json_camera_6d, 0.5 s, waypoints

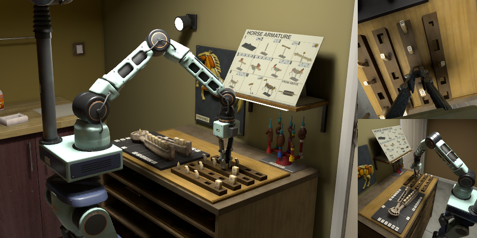R 193 183 1952, 0 96 28, 78 -17 60, 16. Base. Camera 767, 1 -96 -27
{"arm": {"position": [0.193, 0.183, 1.952], "rotation": [-0.621, -0.219, 0.753, 0.784, -0.170, 0.597], "gripper": 0.016}, "base": [0.000, 0.000, 0.000]}

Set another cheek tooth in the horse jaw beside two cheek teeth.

{"arm": {"position": [0.180, 0.101, 1.943], "rotation": [-0.631, -0.217, 0.745, 0.775, -0.168, 0.609], "gripper": 0.000}, "base": [0.000, 0.000, 0.000]}
